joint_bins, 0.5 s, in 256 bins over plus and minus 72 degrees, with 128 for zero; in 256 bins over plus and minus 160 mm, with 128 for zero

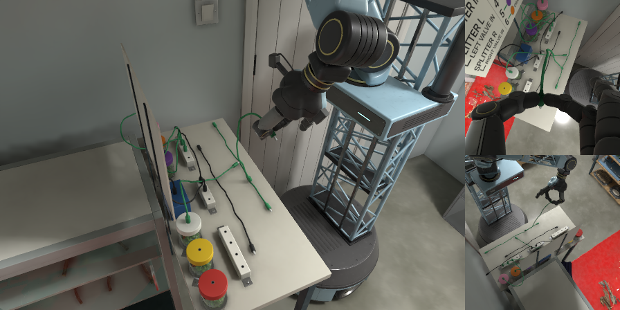R joints 25 37 79 117 122 -85 65, 549 188 1227, 17 -43 -89, -97 -25 -6, 5, tips 0 -17 159, 30 95 176, 0 11 161, -30 99 175. Torso joints 626. Camera 910 665 1678, -36 -65 -67, -88 47 1

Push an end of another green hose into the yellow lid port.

97 139 101 120 103 114 133 0 128 128 128 128 128 128 128 128 128 128 128 128 128
